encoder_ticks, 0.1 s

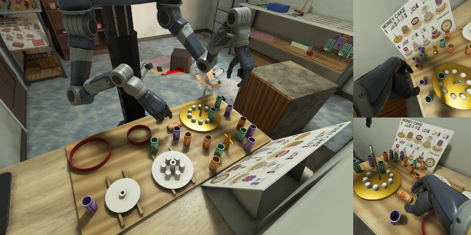R joints 42 27 -67 112 32 -72 32, 456 -15 103, -4 44 -90, 97 24 8, 28, tips 15 17 124, 15 76 125, 7 43 74, -10 40 66, -22 39 60. L joints 30 56 -21 94 27 -115 11, 530 284 229, -14 -7 -99, -99 -8 15, 29, tips 15 -16 124, 15 -77 125, 7 -44 75, -10 -40 66, -21 -39 60. Torso joints 522. Base. Camera 946 -282 607, -60 40 -69, 52 85 5
2526,2352,1282,3322,2407,1232,2417,28,15,17,124,15,76,125,7,43,74,-10,40,66,-22,39,60,2387,2684,1811,3113,2350,737,2175,29,15,-16,124,15,-77,125,7,-44,75,-10,-40,66,-21,-39,60,522,0,0,2048

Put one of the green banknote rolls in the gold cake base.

2593,2261,1276,3308,2418,1314,2375,26,15,17,124,15,75,125,7,43,73,-10,40,65,-21,39,59,2387,2684,1811,3113,2350,737,2175,30,15,-16,124,15,-77,125,7,-44,75,-10,-40,65,-21,-39,60,522,0,0,2048
